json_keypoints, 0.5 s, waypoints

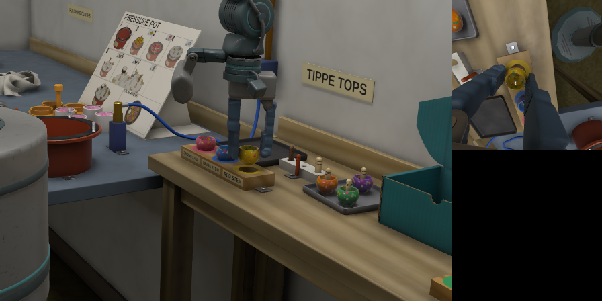R 517 -176 59, -1 0 -100, -65 76 1, 40. Camera -554 -955 442, 77 58 -28, 61 -79 5
{"arm": {"points": [518.3, -176.5, 179.2, 536.7, -199.0, 59.0, 497.7, -153.8, 59.4]}}

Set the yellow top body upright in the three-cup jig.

{"arm": {"points": [518.5, -176.6, 161.4, 540.3, -203.0, 41.2, 494.9, -150.0, 41.6]}}
